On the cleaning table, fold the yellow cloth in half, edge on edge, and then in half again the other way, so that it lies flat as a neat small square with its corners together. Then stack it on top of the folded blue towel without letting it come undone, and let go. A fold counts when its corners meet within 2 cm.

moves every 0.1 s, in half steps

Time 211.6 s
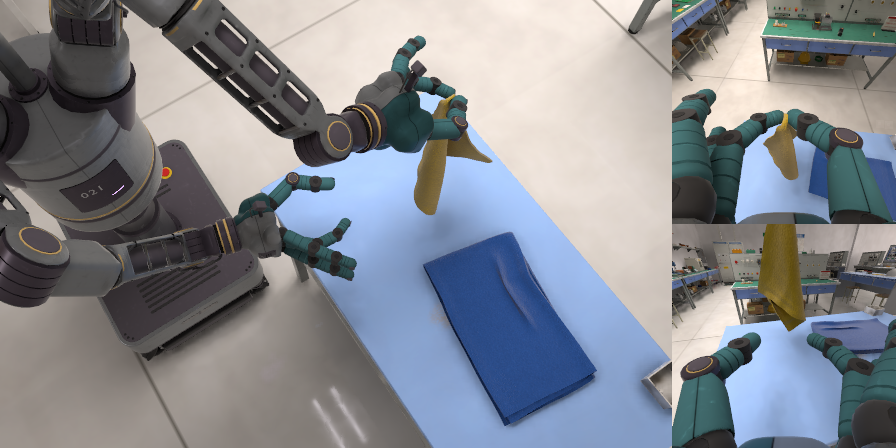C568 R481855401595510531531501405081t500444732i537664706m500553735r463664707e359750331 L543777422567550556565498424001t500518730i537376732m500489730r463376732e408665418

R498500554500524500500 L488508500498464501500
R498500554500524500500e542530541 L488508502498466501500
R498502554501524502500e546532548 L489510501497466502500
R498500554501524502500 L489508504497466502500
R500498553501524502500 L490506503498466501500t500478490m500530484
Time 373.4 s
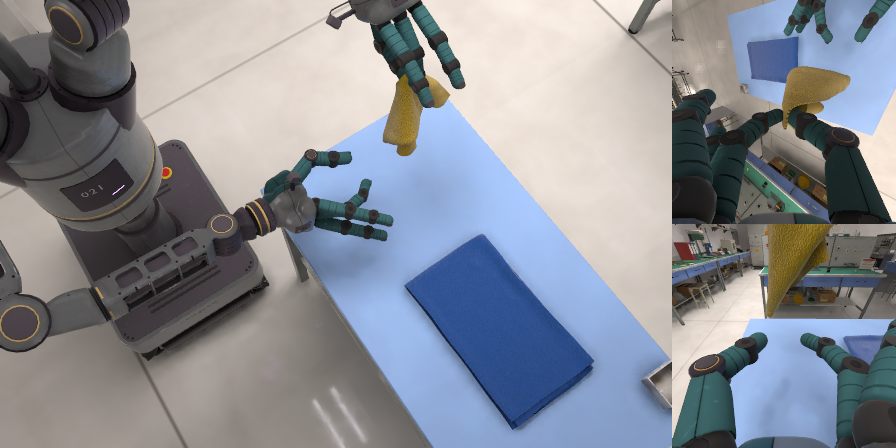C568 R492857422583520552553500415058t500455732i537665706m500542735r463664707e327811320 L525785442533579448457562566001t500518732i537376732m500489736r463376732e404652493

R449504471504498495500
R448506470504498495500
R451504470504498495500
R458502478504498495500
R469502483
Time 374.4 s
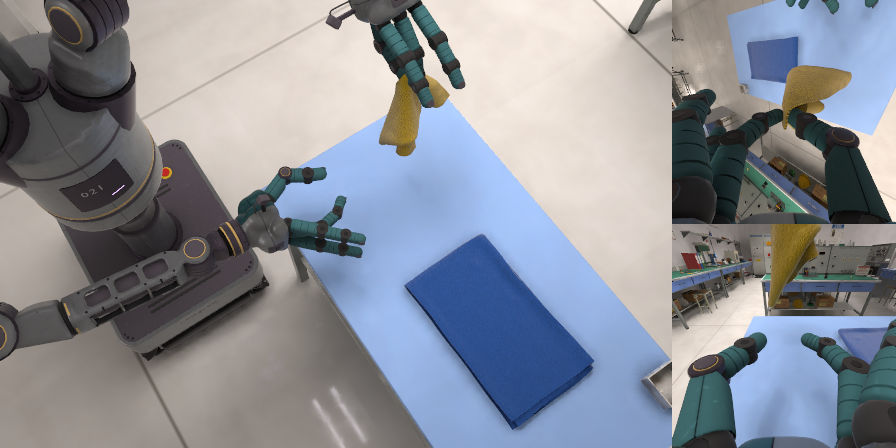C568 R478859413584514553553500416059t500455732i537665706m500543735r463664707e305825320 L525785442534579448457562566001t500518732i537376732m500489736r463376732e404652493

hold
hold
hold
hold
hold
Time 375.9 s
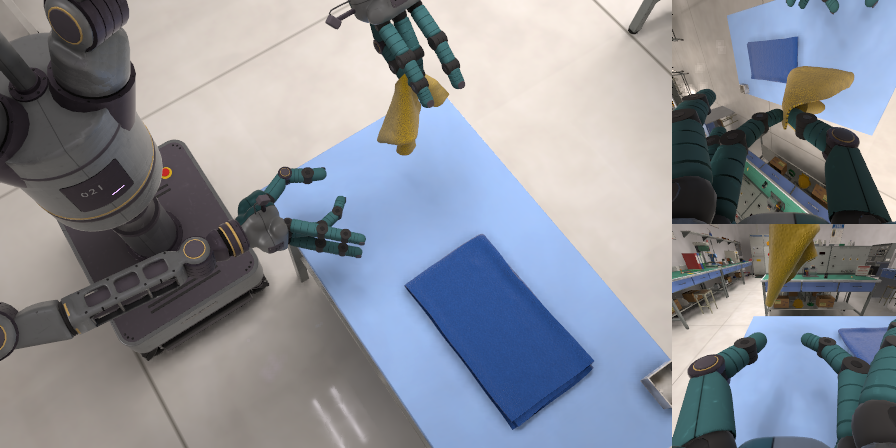C568 R478859413584514553554500416059t500455732i537665706m500543735r463664707e305825320 L525785442534579448457562566001t500518732i537376732m500489736r463376732e404652493

hold
hold
hold
hold
hold
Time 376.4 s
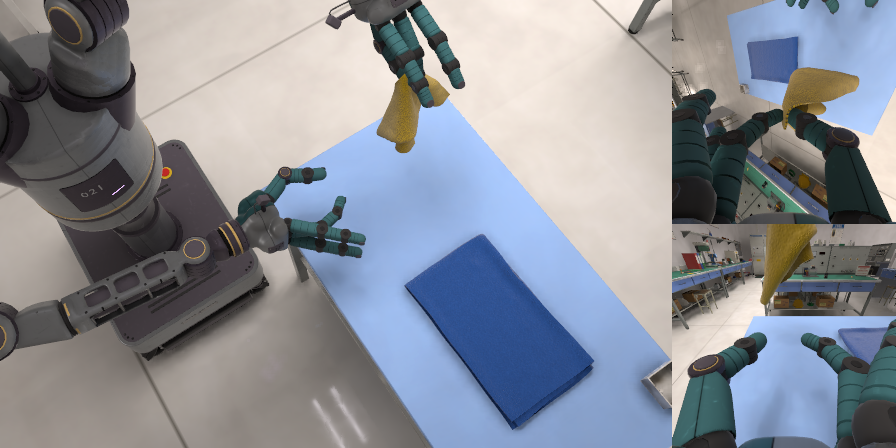C568 R478859413584514553554500416059t500455732i537665706m500543735r463664707e305825320 L525785442534579448457562566001t500518732i537376732m500489736r463376732e404652493

hold
hold
hold
hold
hold
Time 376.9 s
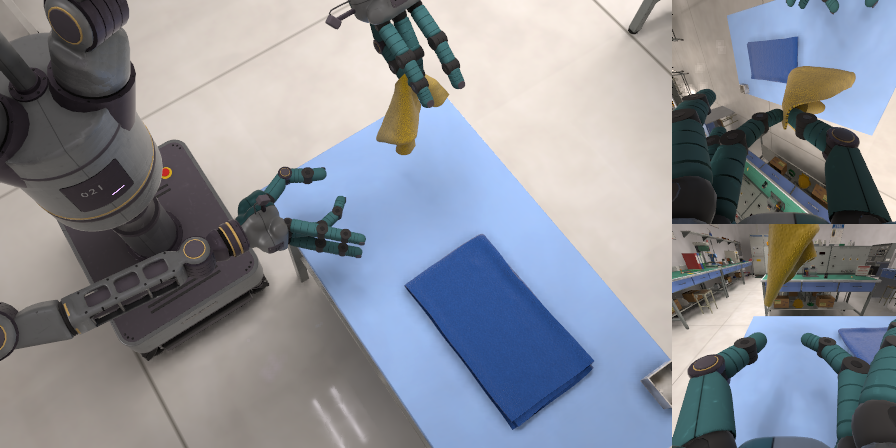C568 R478859413584514553554500416059t500455732i537665706m500543735r463664707e305825320 L525785442534579448457562566001t500518732i537376732m500489736r463376732e404652493

hold
hold
hold
hold
hold
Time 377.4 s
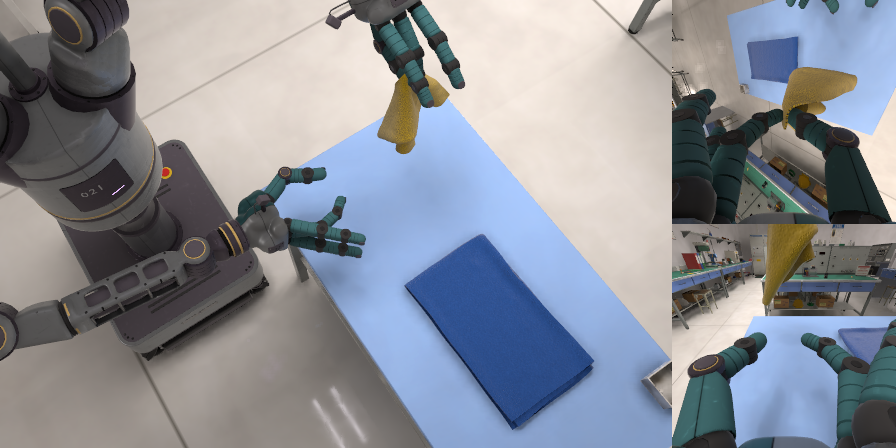C568 R478859413584514553554500416059t500455732i537665706m500543735r463664707e305825320 L525785442534579448457562566001t500518732i537376732m500489736r463376732e404652493

hold
hold
hold
hold
hold
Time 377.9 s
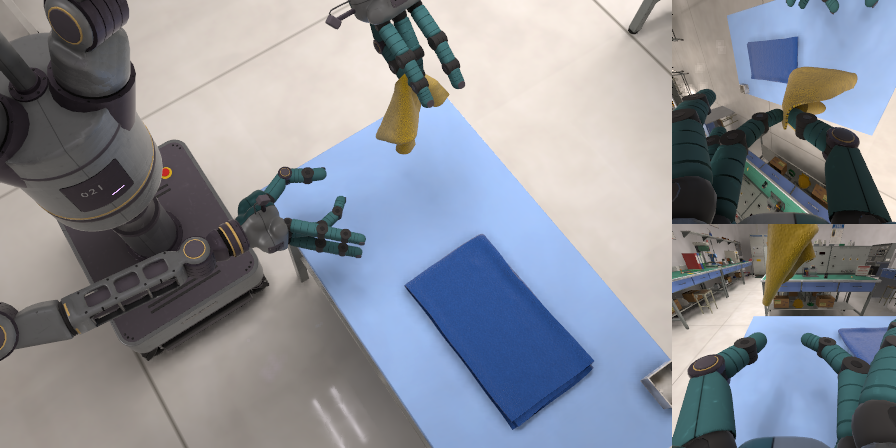C568 R478859413584514553554500416059t500455732i537665706m500543735r463664707e305825320 L525785442534579448457562566001t500518732i537376732m500489736r463376732e404652493

hold
hold
hold
hold
hold
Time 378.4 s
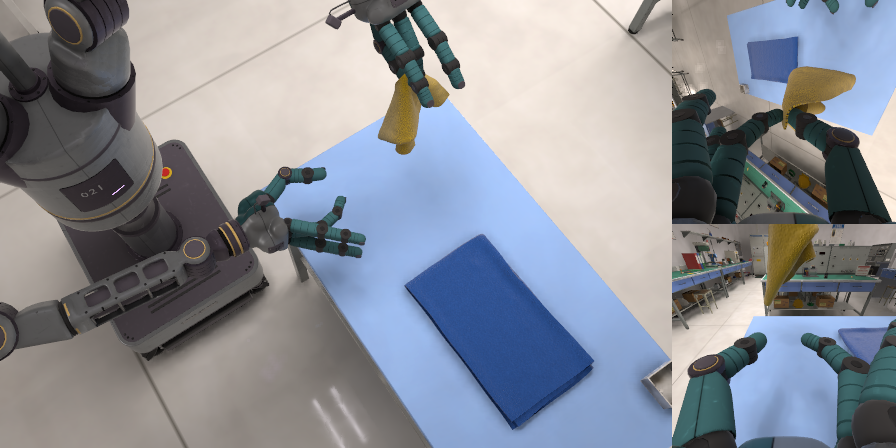C568 R478859413584514553554500416059t500455732i537665706m500543735r463664707e305825320 L525785442534579448457562566001t500518732i537376732m500489736r463376732e404652493

hold
hold
hold
hold
hold
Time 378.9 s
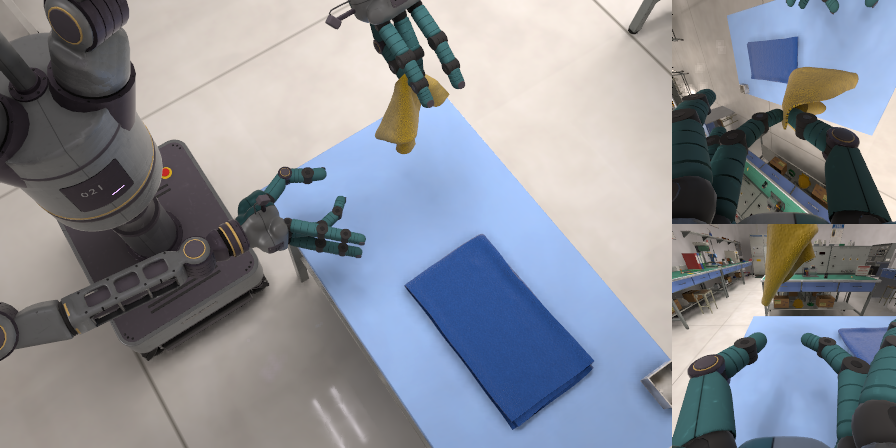C568 R478859413584514553554500416059t500455732i537665706m500543735r463664707e305825320 L525785442534579448457562566001t500518732i537376732m500489736r463376732e404652493

hold
hold
hold
hold
hold
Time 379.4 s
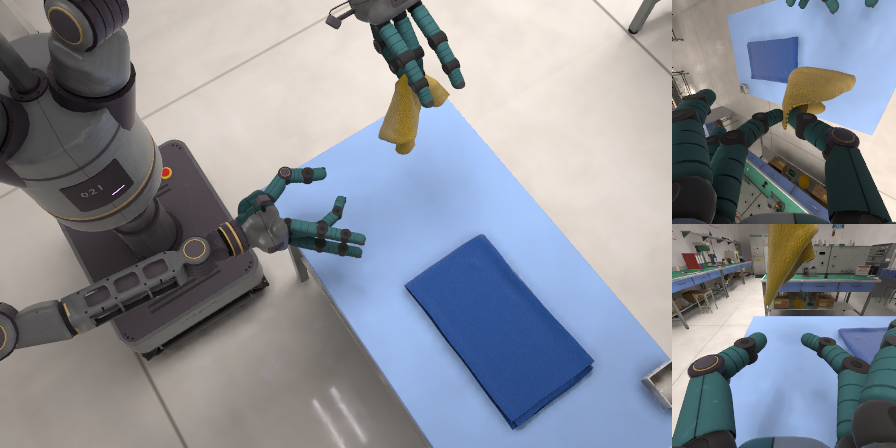C568 R478859413584514553554500416059t500455732i537665706m500543735r463664707e305825320 L525785442534579448457562566001t500518732i537376732m500489736r463376732e404652493

hold
hold
hold
hold
hold
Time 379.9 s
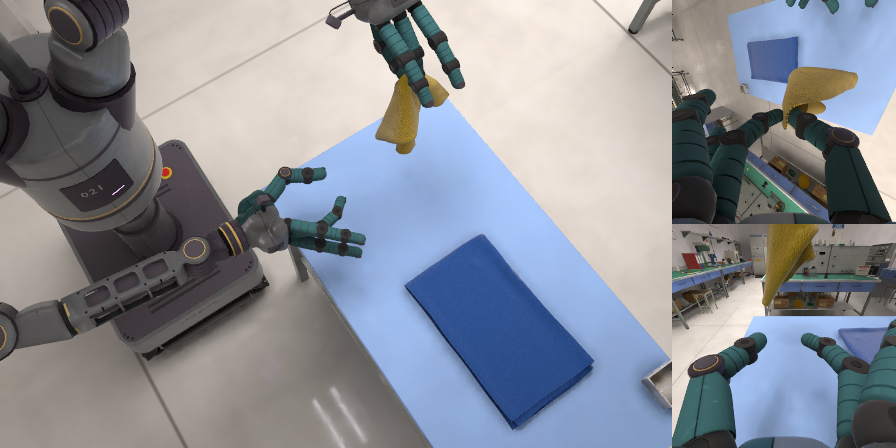C568 R478859413584514553554500416059t500455732i537665706m500543735r463664707e305825320 L525785442534579448457562566001t500518732i537376732m500489736r463376732e404652493

hold
hold
hold
hold
hold
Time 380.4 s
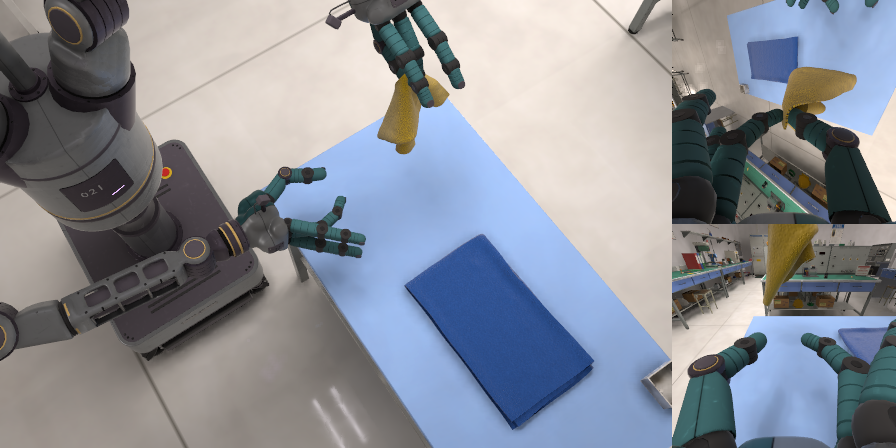C568 R478859413584514553554500416059t500455732i537665706m500543735r463664707e305825320 L525785442534579448457562566001t500518732i537376732m500489736r463376732e404652493

hold
hold
Rt500501500m500499500
R497494502t500505500m500495500 L497496499502504499500
R499490503 L497496499504508495500
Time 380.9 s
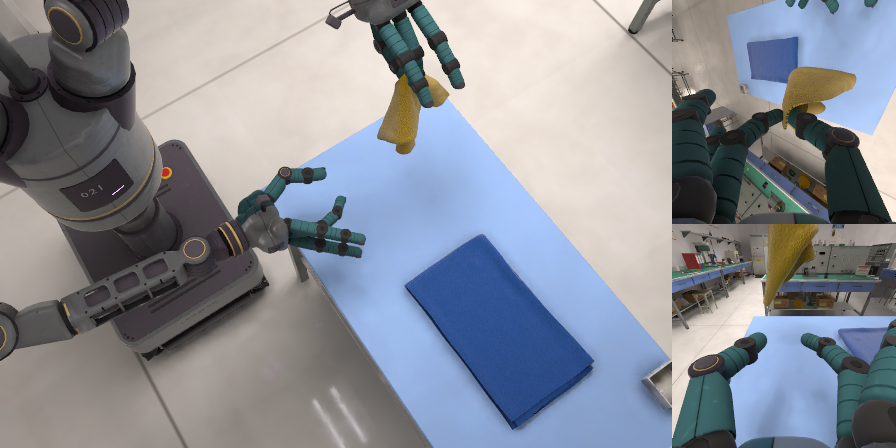C568 R478859413584514553554500416057t500456732i537665706m500541735r463664707e305825320 L525785442533579448458561567001t500518732i537376732m500489736r463376732e405652493

R499488503t500505500m500495500 L497494499505510493500
R499488503498500501500t500503499i500499501m500496499 L497494499505512493500
R499486503t500510497i500496504m500485496r500496503 L497494499507516489500
R500484504t500502499i500499500m500497499r500499500 L499496498509520488500
R501482502t500508498i500497503m500489497r500496503 L496496498509522488500
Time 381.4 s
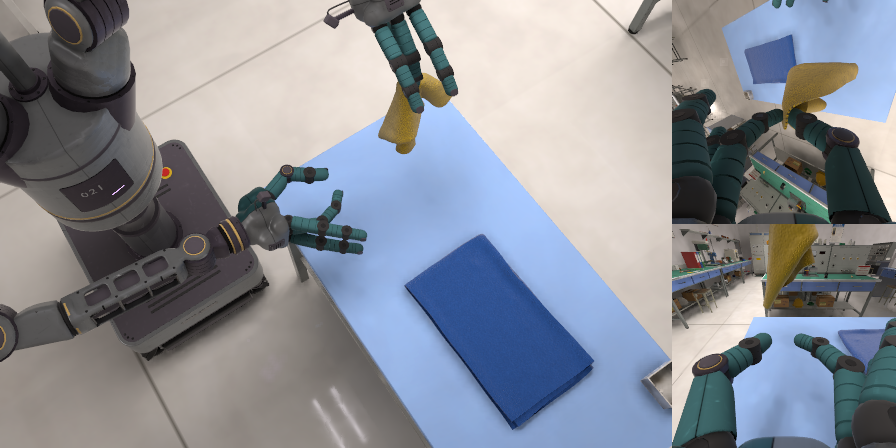C568 R479856413584515553554500416036t500465730i537661709m500529732r463661709e308820318 L525785442533579449473560576001t500518732i537376732m500489736r463376732e405652493

R501482502498500501500t500497502i500503497m500506503r500503498 L498496497510524485500
R502480503m500506502 L498496497510524485500
R503478505i500502498 L497494499510522485500
R502478503498500501500 L497494499510522485500
R501476506 L498494497510522485500
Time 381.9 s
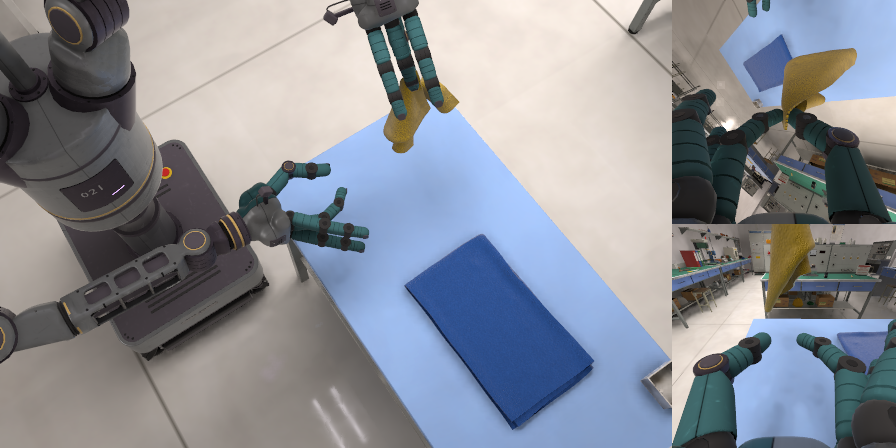C568 R480853414583516553553500415044t500463732i537664707m500535734r463664707e311813315 L526785441532580449497554584000t500517732i537376732m500489735r463376732e405652493

R503474505499500503500 L498496497511522487500
R505474504 L498496497511522487500
R505472504498498501500 L499496498510524485500
R503472505497498502500 L497494499510524485500
R504470507 L497494499510522485500
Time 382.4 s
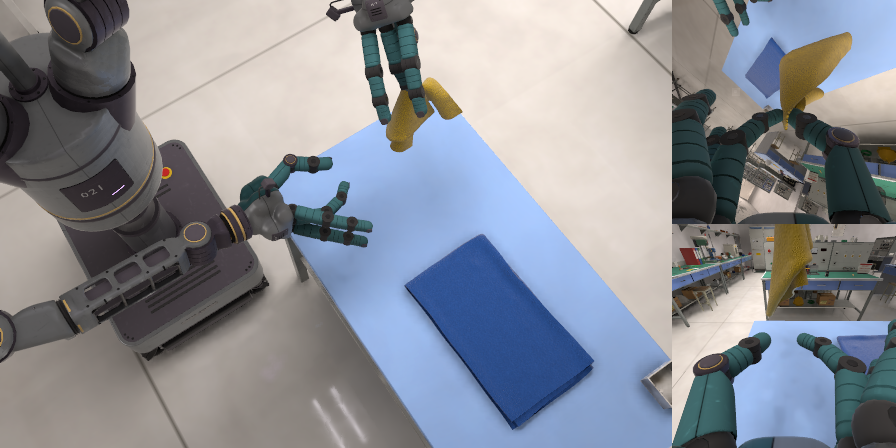C568 R481847415583518553554500416044t500462732i537664707m500535734r463664707e317802312 L526785440532581450523544587000t500517732i537376732m500489735r463376732e406652492

R504470507498500501500 L497494499510522485500
R503472505498500501500 L496496500510522485500
R503474505499500503500 L496496500510524485500
R502476503 L496496500508524486500
R502476503498500501500 L497496502508522486500
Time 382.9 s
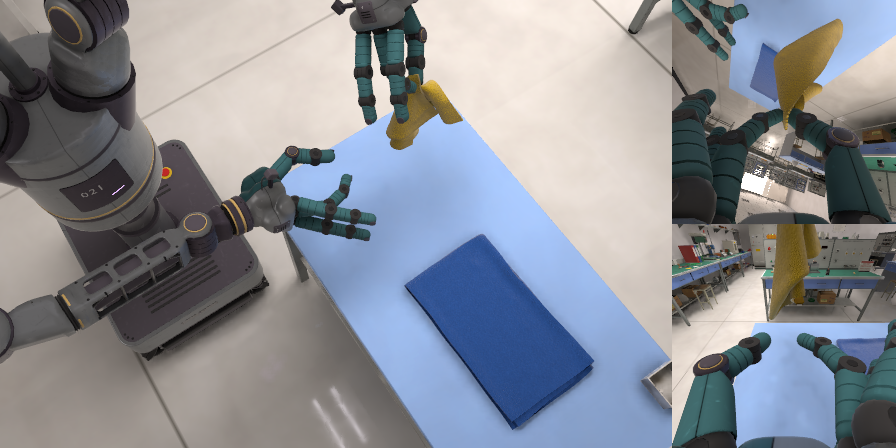C568 R483840416582521553554501416044t500462732i537664707m500535734r463664707e322791310 L526785440532581451549530582000t500517732i537376732m500489735r463376732e406652492

R502478503 L497496502510522485500
R501478506498500501500 L496494500510524485500
R502480503498500501500 L496494500508524486500
R501480502 L497496502508522486500
R500484504 L497496502508522486500
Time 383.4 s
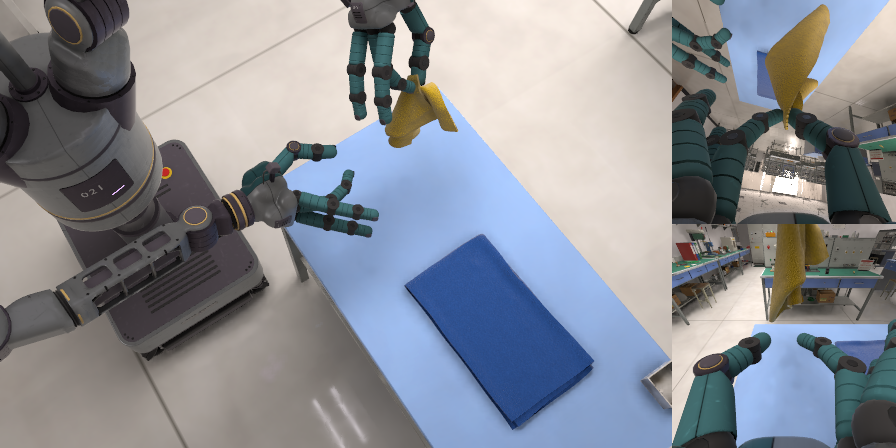C568 R484835417582523552554500416044t500462732i537664707m500535734r463664707e325783310 L526785440532581451569515570000t500517732i537376732m500489735r463376732e406652492

R500484504498500501500 L497496502508522486500
R501486502 L497494502507518489500
R501486502 L498496501506514490500
R499488503 L497496499505510493500
R498488501 L496496500502508496500
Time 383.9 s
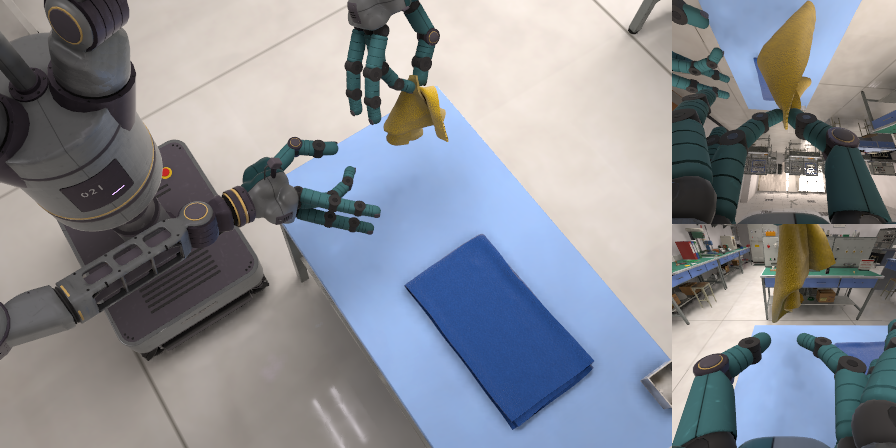C568 R485833418582524552554500416044t500462732i537664707m500535734r463664707e327779310 L526785440532581451581503559000t500517732i537376732m500489735r463376732e406652492

L496494500501504497500
hold
R497496502
R497496502500500500500 L496494500500500500500
hold
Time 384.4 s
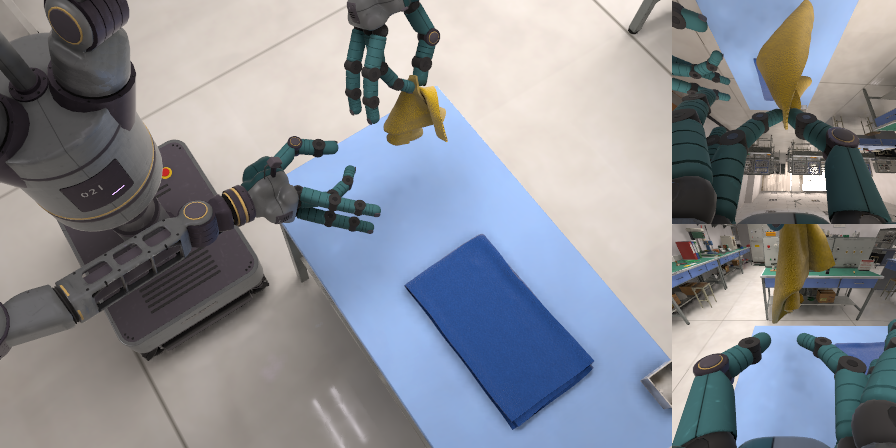C568 R485832418582524552554500416044t500462732i537664707m500535734r463664707e327778310 L526785440532581451582502557000t500517732i537376732m500489735r463376732e405652492

L497496502
hold
hold
hold
hold
hold
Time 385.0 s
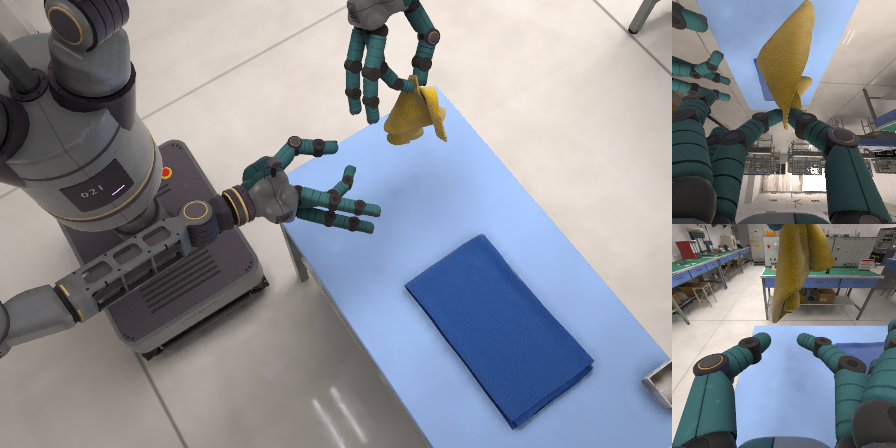C568 R485832418582524552554500416044t500462732i537664707m500535734r463664707e327778310 L526785440532581451582502557000t500517732i537376732m500489736r463376732e406652492

hold
hold
hold
hold
hold
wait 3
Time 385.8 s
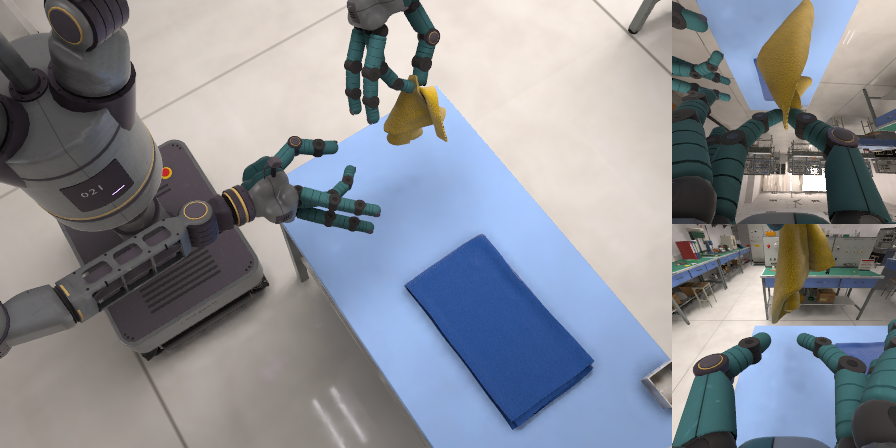C568 R485832418582524552554500416044t500462732i537664707m500535734r463664707e327778310 L526785440532581451582502557000t500517732i537376732m500489736r463376732e406652492

R497496499 L496494500502504499500
R496494498 L496494500505508497500
R497494495 L497496499506512494500
R497492495 L497496499506514494500
L498496501510518494500
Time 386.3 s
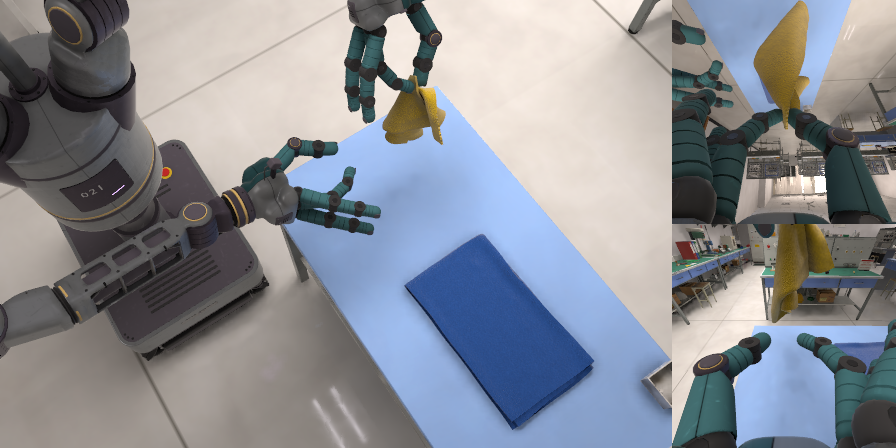C568 R485832417582524552554500416044t500462732i537664707m500535734r463664707e326778309 L526785440530582452587496549000t500517732i537376732m500489736r463376732e406652492

R496492498 L497494499512520493500
R497492495502500499500 L497494499511522491500
R496492493 L497494499513524490500
R496492493501500497500 L497494499514524492500
R497490495 L496494498514524492500
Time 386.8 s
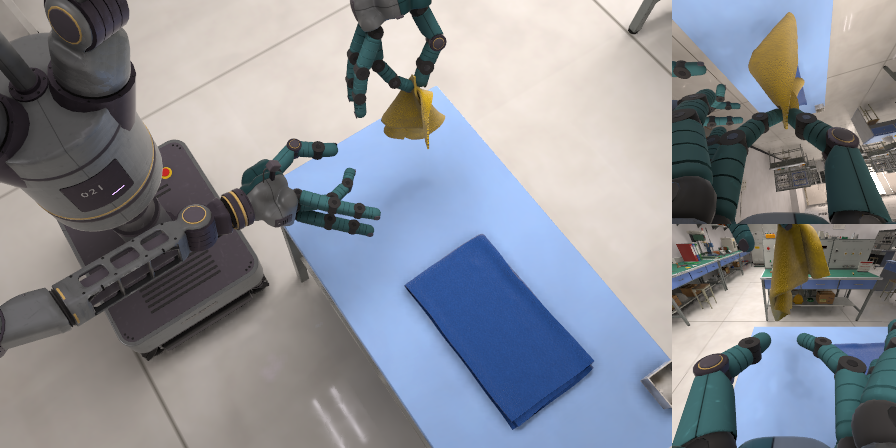C568 R485831415582523552554500416044t500462732i537664707m500535734r463664707e325779309 L526785440526586456595485527000t500517732i537376732m500489736r463376732e407653491

R498492492 L497494499513524490500
R498490492 L497494499513524490500
R497488490501500497500 L496496500511524491500
R496488493 L497496499512522493500
R496492493 L498496501510518494500
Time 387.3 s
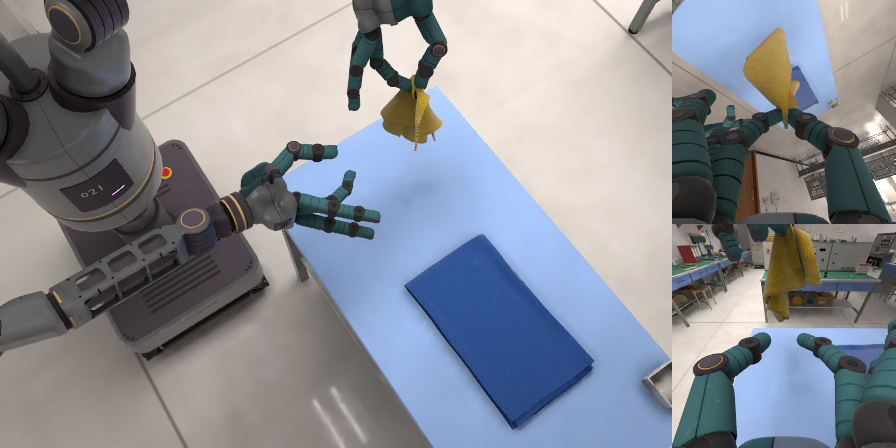C568 R485829413582522552554500416045t500462732i537664707m500535734r463664707e323780308 L526785440524589460597476505000t500517732i537376732m500489736r463376732e409653490

R497492495502500499500 L498494501509516495500
R497492495 L496494500507514496500
R497492495 L496494500507512496500
R497492495 L497496499507512496500e509500479
R497492495501500497500 L497496499507514496500
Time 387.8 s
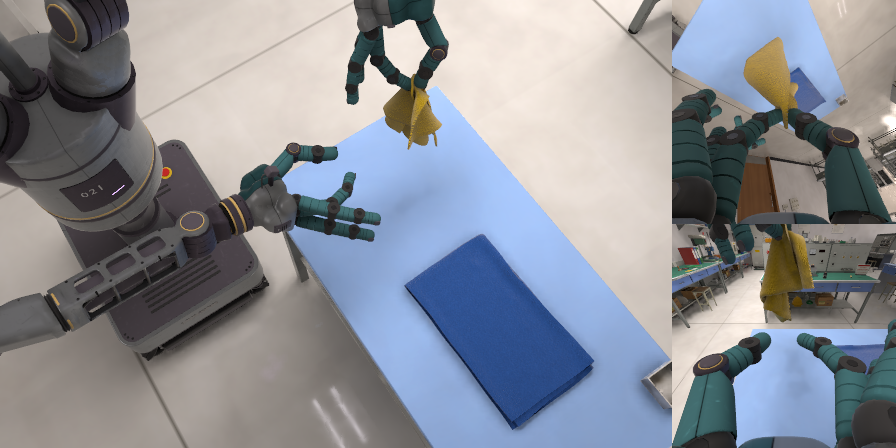C568 R485828411583521552554500416045t500462732i537664707m500535734r463664707e322780308 L526785440522591464595472489000t500517732i537376732m500489736r463376732e409653488

R495494496 L496494498507516496500e511500471
R497494495 L497494499507516496500
R497490495 L497492499510522497500e513502463
R496488493502500499500 L499494503511526496500e516504456
R497488490 L499494498511526496500
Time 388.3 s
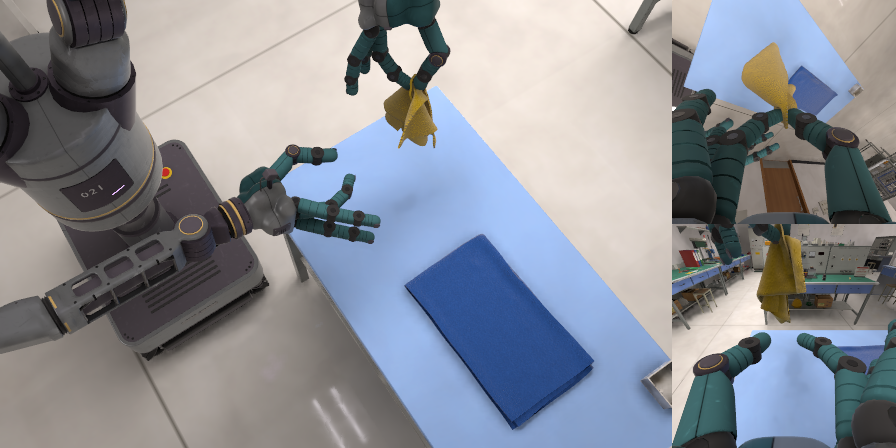C568 R485827410583520553554500416045t500462732i537664707m500535734r463664707e320782307 L526785440519592467591470471000t500517732i537376732m500489736r463376732e411653482

R498490492501500497500 L497494499514526497500e515504454
R497490495 L497494499514526497500e515504450
R496492493 L497494495511526496500e513504451
R496492493 L497496499511526496500e512504452
R497492495502500499500 L497496499511526496500e511506455
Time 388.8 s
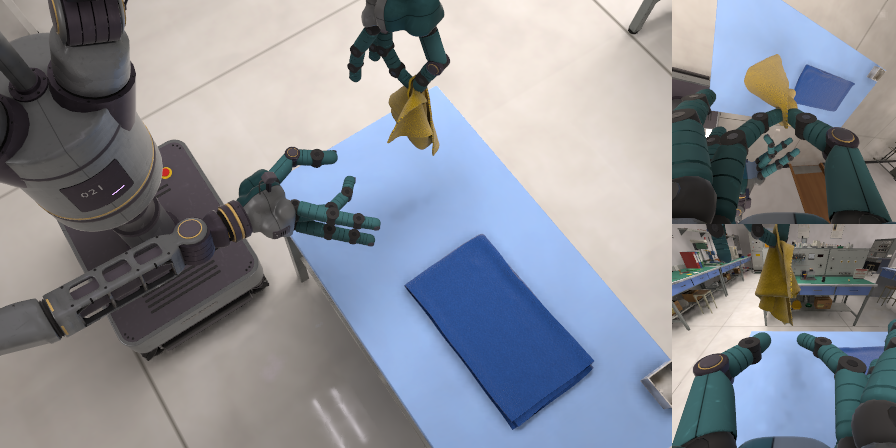C568 R485825407583519553554500416045t500462732i537664707m500535734r463664707e318783307 L527785440515595474578472443000t500517732i537376732m500489736r463376732e412653473

R497492495 L497496499511524496500e511506455
R497494495501500497500 L496494500510522497500
R498492497 L497494499508518498500e509506463
R496494498 L497496502508514498500
R498492497 L495496499506510499500e507504468
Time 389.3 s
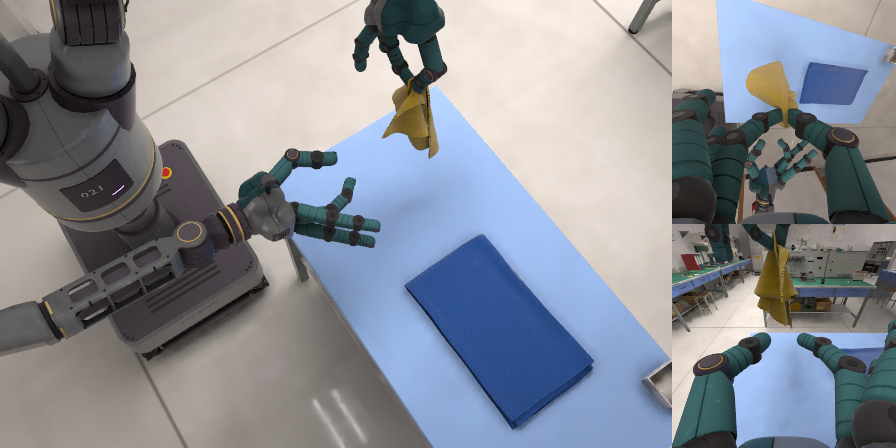C568 R485824406583517553554500416045t500462732i537664707m500535734r463664707e317785307 L527785440513597479566475429000t500517732i537376732m500489736r463376732e413654466

L496494500504506500500
hold
hold
hold
L496494500499500498500
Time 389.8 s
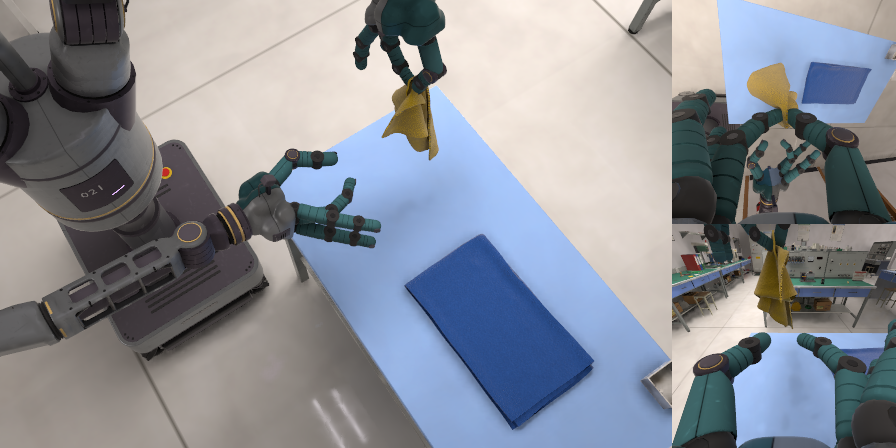C568 R486824406583517553554500416045t500462732i537664707m500535734r463664707e317785307 L527785440513597480564477427000t500517732i537376732m500489736r463376732e413654464

R496496500
hold
hold
hold
L494496501
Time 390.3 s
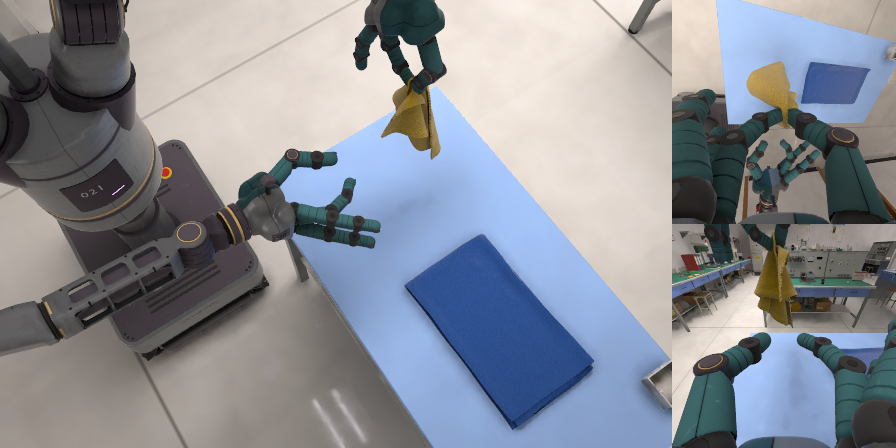C568 R485824406583517553554500416045t500462732i537664707m500535734r463664707e317785307 L527785440513597480564476427000t500517732i537376732m500489736r463376732e413653465

L494496501
hold
hold
hold
hold
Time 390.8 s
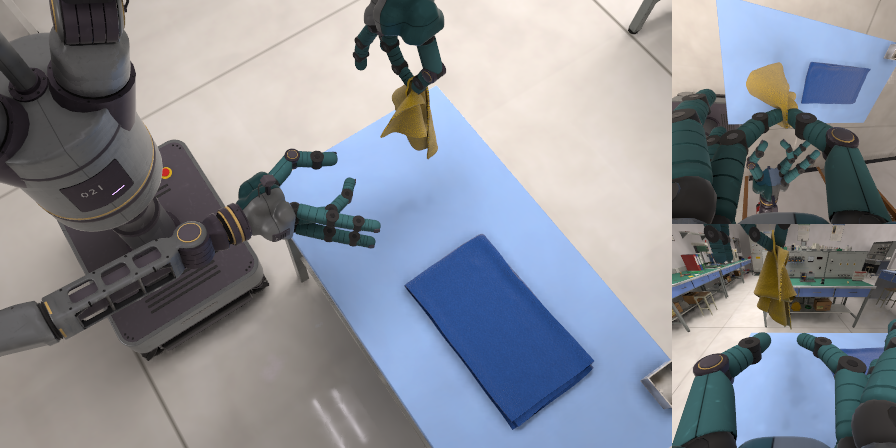C568 R485824406583517553554500416045t500462732i537664707m500535734r463664707e317785307 L526785440513597480564476427000t500517732i537376732m500489736r463376732e413653465

hold
hold
hold
hold
hold
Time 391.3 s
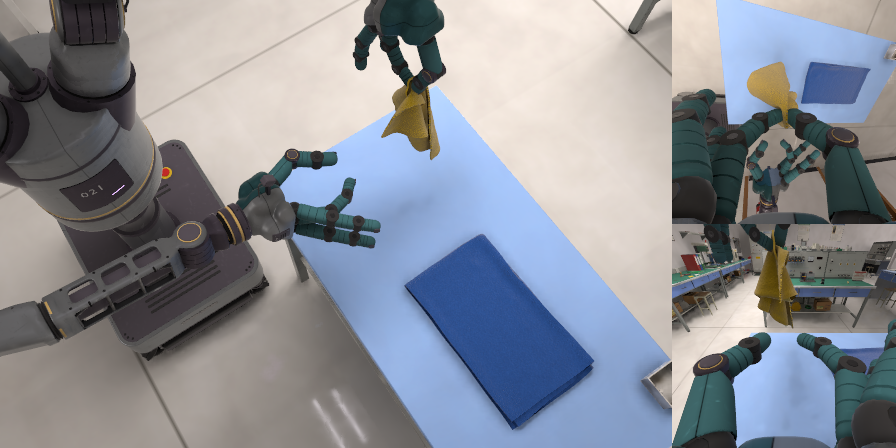C568 R485824406583517553554500416045t500462732i537664707m500535734r463664707e317785307 L526785440513597480564476427000t500517732i537376732m500489736r463376732e413653465

hold
hold
hold
hold
hold
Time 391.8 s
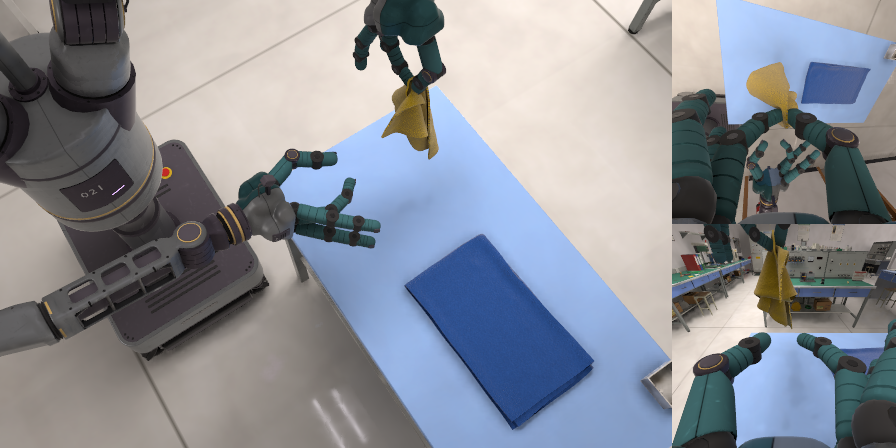C568 R485824406583517553554500416045t500462732i537664707m500535734r463664707e317785307 L526785440513597480564476427000t500517732i537376732m500489736r463376732e413653465

hold
hold
hold
R509492508t500502500m500499500
R523486519501500497500t500503499m500497499
R537482532t500510497i500494505m500486496r500496503
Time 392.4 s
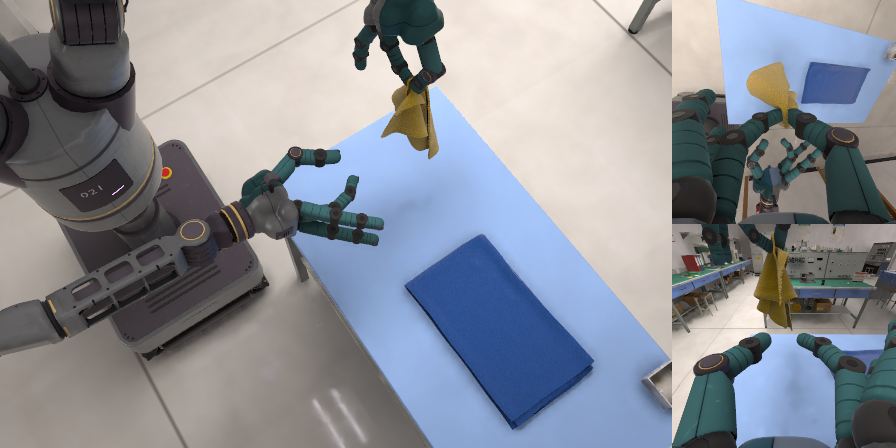C568 R488823408583517553554500416043t500463732i537664707m500535734r463664707e320785308 L526785440513597480564476427000t500517732i537376732m500489736r463376732e413653465

R545480539501500497500t500501500i500501500m500499500r500500499
R551476540t500507498i500496503m500491498r500497502
R550478538501502497500t500497501i500503498m500505502r500503498
R542480534t500498501
R535484529501502497500m500505502
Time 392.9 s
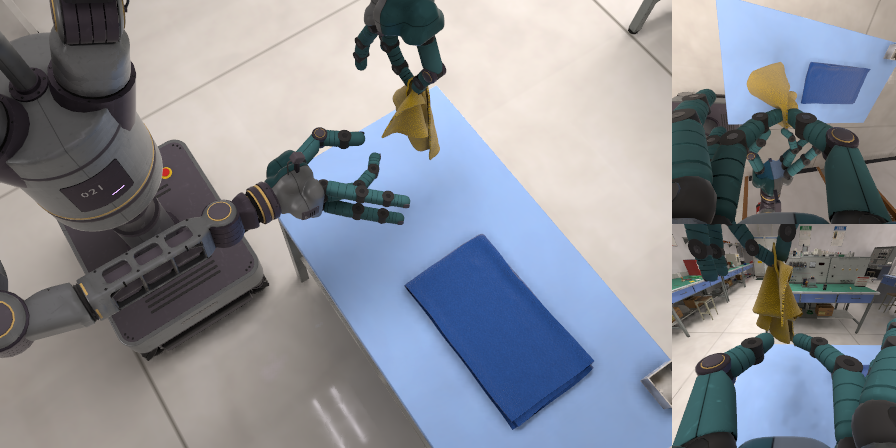C568 R502819418583515554555500416034t500467731i537664707m500530734r463665706e334784315 L527785440514597480564476427000t500517732i537376732m500489736r463376732e413653465

R529488523
R524492518i500501499
R521492516r500501499
R522492518
R523494519
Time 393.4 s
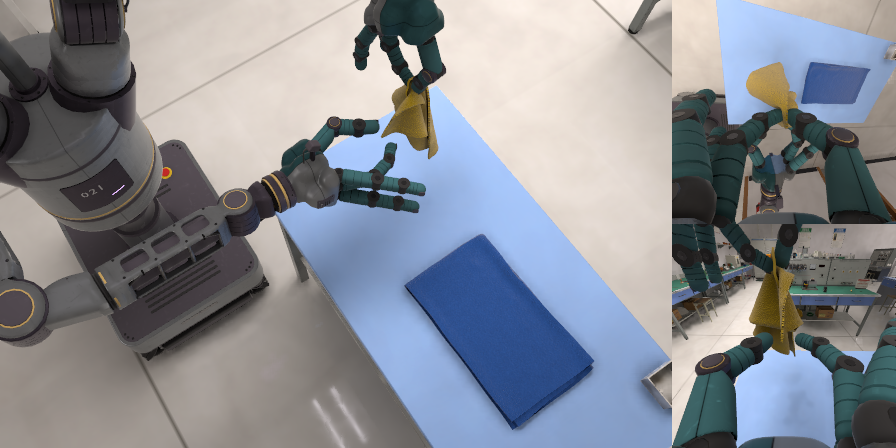C568 R509817422583514554555500416037t500466732i537663708m500532734r463663708e342784319 L526785440513597480564476427000t500517732i537376732m500489736r463376732e413653465

R522494518r500502498
R519494517
R517494513
R509494508r500503497
hold
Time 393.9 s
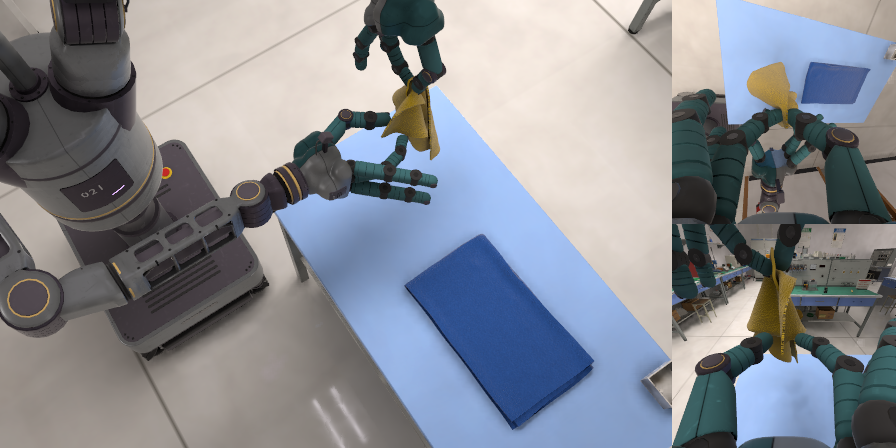C568 R515817427583514554554500416037t500466732i537663708m500532734r463662709e348784323 L527785440513597480564476427000t500517732i537376732m500489736r463376732e413653465

hold
hold
Rr500504496
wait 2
R495496503t500503500m500496500r500503497
R494496506t500504500m500495500
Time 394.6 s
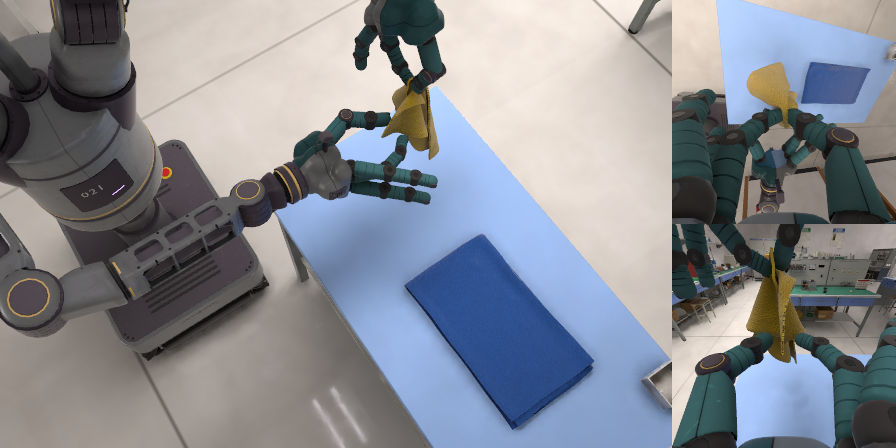C568 R515817427583514553554500416036t500466732i537663708m500531734r463661710e348783323 L526785440513597480564476427000t500517732i537376732m500489736r463376732e413653465

Rt500504500m500495500
Rt500504500m500495500
Rt500504500m500495500
Rt500504500m500495500
Rt500504500m500495500
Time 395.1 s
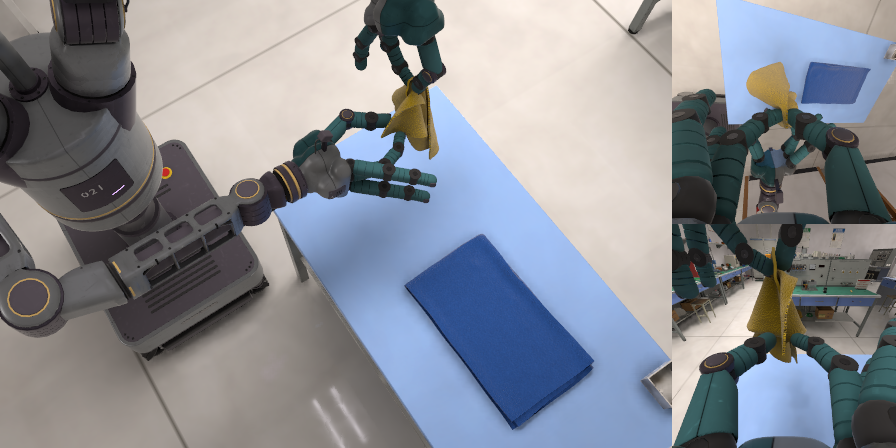C568 R515817427583514553554500416022t500472732i537663708m500523734r463660711e348783323 L526785440513597480564476427000t500517732i537376732m500489736r463376732e413653465

Rt500504500m500495500
Rt500504500m500495500
Rt500504500m500495500
Rt500504500m500495500
Rt500504500m500495500
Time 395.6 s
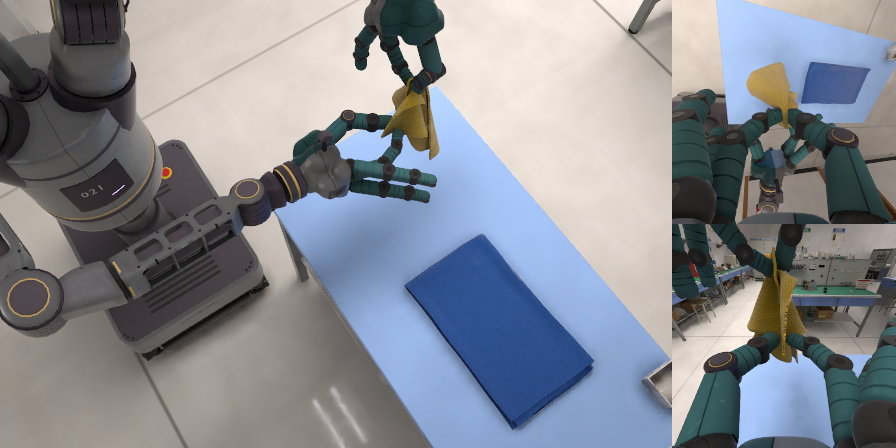C568 R515817427583514553554500416009t500478731i537663708m500516735r463660711e348783323 L526785440513597480564476427000t500517732i537376732m500489736r463376732e413653465

R496496500t500504500m500495500
R492500498t500504500m500495500
R490506494t500504500m500495500
R490508494t500505500m500494500
R490508494502500499500m500493499
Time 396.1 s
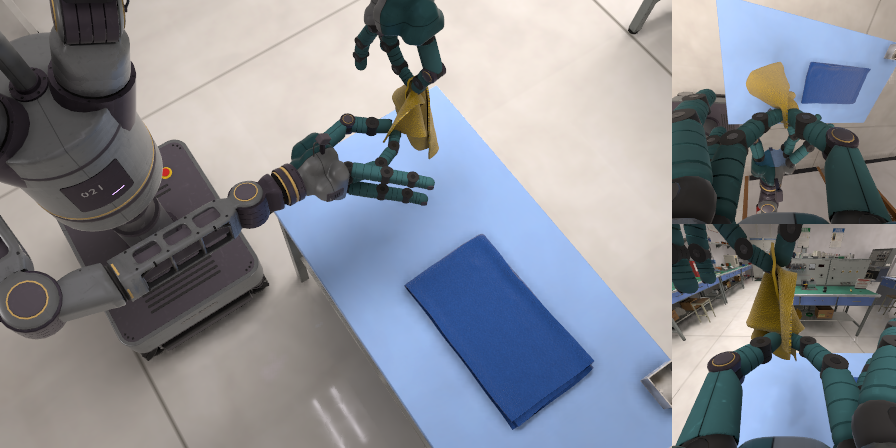C568 R513819426583514553554500416002t500481732i537663708m500511736r463660711e346785323 L526785440513597480564476427000t500517732i537376732m500489736r463376732e413653465

R490508494t500503499m500495498
R488508495t500509497i500499501m500486494r500501499
R490508494t500514494i500494505m500479490r500496503 L496494500
R490508494t500516493i500488509m500476488r500491507
R489508493i500488509r500490507
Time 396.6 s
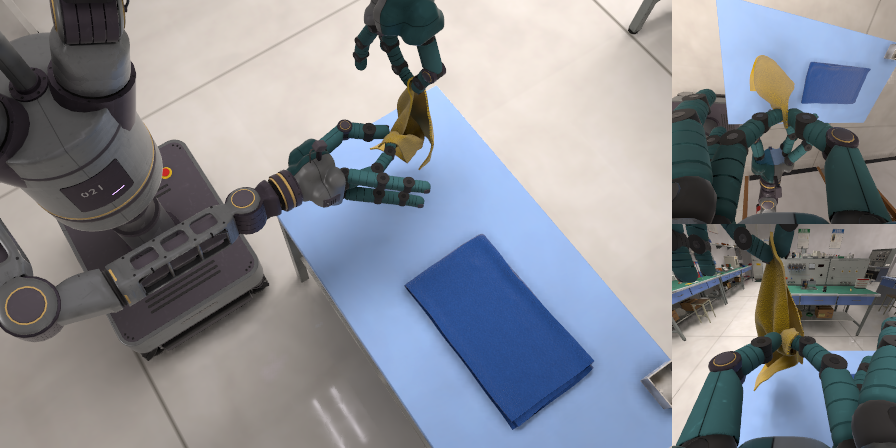C568 R512822425584514553554500416000t500482733i537656714m500511736r463652717e344790322 L526785440513597480564476427000t500517732i537376732m500489736r463376732e413653465

R489508493i500490508m500476489r500494505
R490508494i500489507r500498502
R490508494i500489507
R490508494r500499501
R491506496i500490505
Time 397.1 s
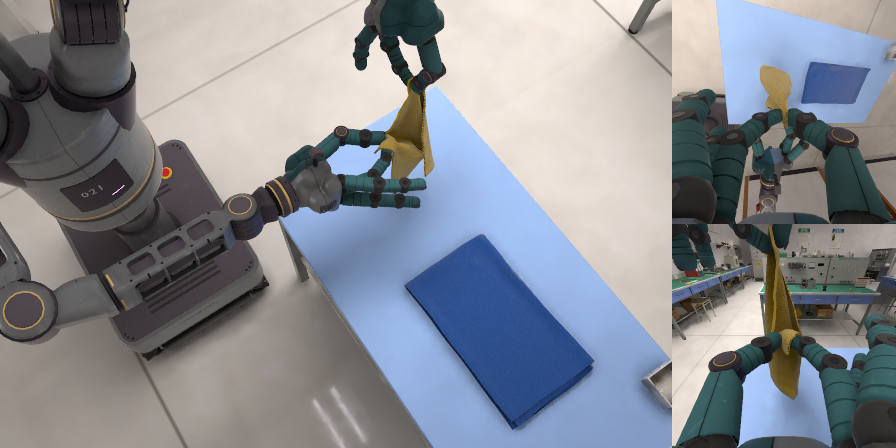C568 R509825423584514553554500416000t500482732i537640725m500510736r463643724e341793321 L526785440513597480564476427000t500517732i537376732m500489736r463376732e413653465

R493502500i500491505
Ri500491505r500499500
R497496499i500493503
Rr500497501
Ri500496501r500494504
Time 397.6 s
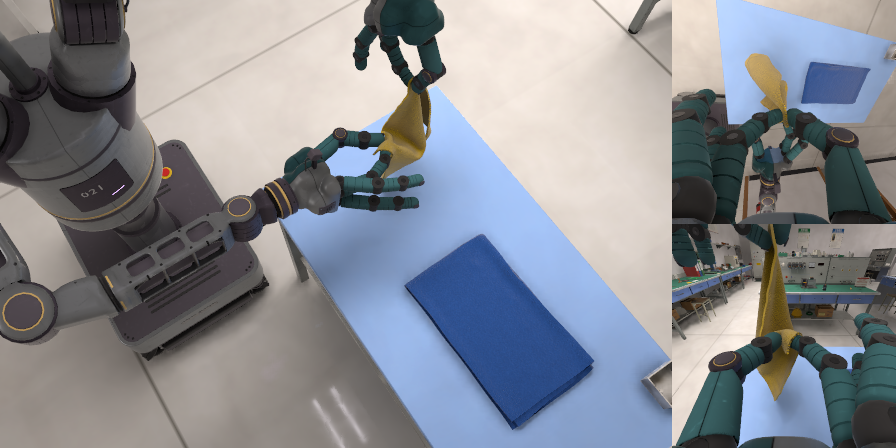C568 R509826422583513553554500416000t500482732i537627731m500510736r463641724e340794321 L526785440513597480564476427000t500517732i537376732m500489736r463376732e413653465

Ri500497501r500492504
Ri500498501
Rr500497501
Rr500495502
Rr500494503
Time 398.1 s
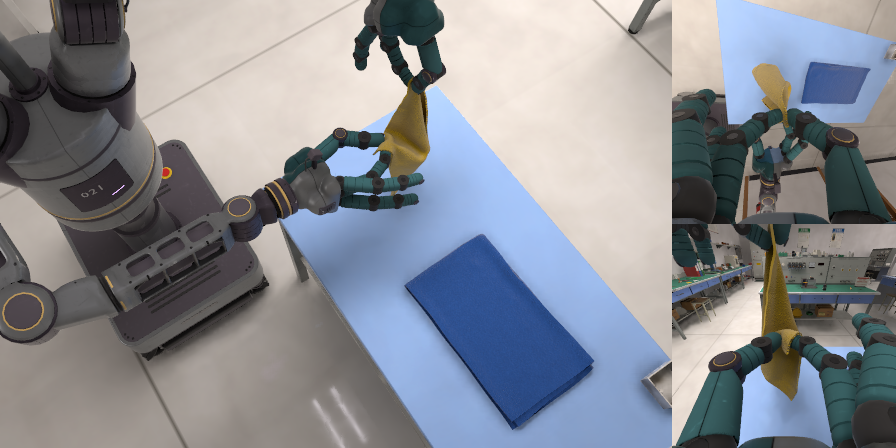C568 R509826422583514553554500416000t500482732i537624732m500510736r463632729e340794321 L526785440513597480564476427000t500517732i537376732m500489736r463376732e413653465

hold
Rr500495502
hold
hold
hold
